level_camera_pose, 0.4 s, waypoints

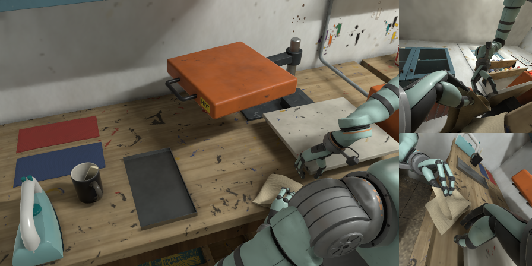R 316 773 793, 6 100 -2, -96 7 27, 24, tips 13 21 104, 18 57 106, 4 58 105. L 248 782 721, 54 19 82, 6 96 -26, 0, tips 13 -32 105, 18 -44 106, 3 -44 106. Camera 832, -1 61 79, 100 1 0
R579693448506600498404507527024t500500500i500500500m500500500 L562696430554519582506596474000t500500500i500500500m500500500

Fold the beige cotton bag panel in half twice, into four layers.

L563695430560516578504597476000t501488496i499508497m500504498
